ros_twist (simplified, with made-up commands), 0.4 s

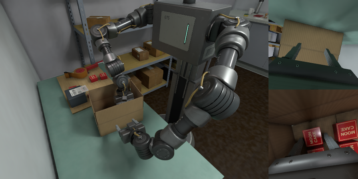R 476 -3 42, 6 30 -95, 98 -21 -1, 71. L 555 105 98, -18 -89 -41, 98 -20 1, 80. Base. Camera 797 508 695, -47 -63 -62, -79 61 -2

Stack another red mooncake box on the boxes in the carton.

right_twist: {linear: {x: -0.001, y: -0.003, z: 0.293}, angular: {x: 0.00, y: 0.00, z: 0.00}}
right_gripper: {position: 0.071}
left_twist: {linear: {x: 0.000, y: 0.000, z: 0.000}, angular: {x: 0.00, y: 0.00, z: 0.00}}
left_gripper: {position: 0.080}
cmd_vel: {linear: {x: 0.000, y: 0.000}, angular: {z: 0.000}}
